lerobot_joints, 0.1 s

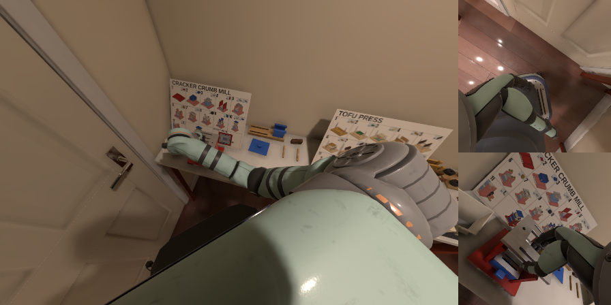R joints 26 -1 -30 88 20 -129 119, 463 -104 996, -1 -5 -100, 71 -70 3, 28, tips 13 20 104, 18 60 105, 4 61 105. L joints -7 9 -23 32 91 -17 69, 160 205 618, 53 -68 -51, 27 -43 86, 81, tips 13 10 103, 18 -89 104, 3 -90 105. Torso joints 443. Base. Head -29 57. Camera 53 -33 1562, 47 -26 -84, -48 -88 0
{"right_j1.pos": 26.0, "right_j2.pos": -0.9, "right_j3.pos": -29.5, "right_j4.pos": 88.0, "right_j5.pos": 19.7, "right_j6.pos": -129.2, "right_j7.pos": 118.6, "right_grip.pos": 34, "right_thumb_x.pos": 12.7, "right_thumb_y.pos": 20.0, "right_thumb_z.pos": 104.1, "right_index_x.pos": 18.3, "right_index_y.pos": 60.0, "right_index_z.pos": 105.3, "right_middle_x.pos": 4.1, "right_middle_y.pos": 60.7, "right_middle_z.pos": 105.3, "left_j1.pos": -7.2, "left_j2.pos": 9.2, "left_j3.pos": -22.6, "left_j4.pos": 32.2, "left_j5.pos": 91.0, "left_j6.pos": -17.2, "left_j7.pos": 69.2, "left_grip.pos": 100, "left_thumb_x.pos": 12.7, "left_thumb_y.pos": 10.4, "left_thumb_z.pos": 103.3, "left_index_x.pos": 17.8, "left_index_y.pos": -89.1, "left_index_z.pos": 104.2, "left_middle_x.pos": 3.4, "left_middle_y.pos": -89.6, "left_middle_z.pos": 105.2, "t1.pos": 442.8, "forward.pos": 0.0, "left.pos": 0.0, "turn_left.pos": 0.0, "pan.pos": -28.6, "tilt.pos": 57.2}

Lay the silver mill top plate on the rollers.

{"right_j1.pos": 26.0, "right_j2.pos": -0.7, "right_j3.pos": -29.8, "right_j4.pos": 87.6, "right_j5.pos": 19.5, "right_j6.pos": -128.7, "right_j7.pos": 118.6, "right_grip.pos": 16, "right_thumb_x.pos": 17.7, "right_thumb_y.pos": 52.0, "right_thumb_z.pos": 91.1, "right_index_x.pos": 16.5, "right_index_y.pos": 37.0, "right_index_z.pos": 97.2, "right_middle_x.pos": 4.1, "right_middle_y.pos": 46.7, "right_middle_z.pos": 99.3, "left_j1.pos": -7.2, "left_j2.pos": 9.2, "left_j3.pos": -22.6, "left_j4.pos": 32.1, "left_j5.pos": 91.0, "left_j6.pos": -17.2, "left_j7.pos": 69.1, "left_grip.pos": 100, "left_thumb_x.pos": 12.7, "left_thumb_y.pos": 10.3, "left_thumb_z.pos": 103.3, "left_index_x.pos": 17.8, "left_index_y.pos": -89.0, "left_index_z.pos": 104.3, "left_middle_x.pos": 3.4, "left_middle_y.pos": -89.5, "left_middle_z.pos": 105.2, "t1.pos": 442.9, "forward.pos": 0.0, "left.pos": -0.1, "turn_left.pos": 0.0, "pan.pos": -28.6, "tilt.pos": 57.2}
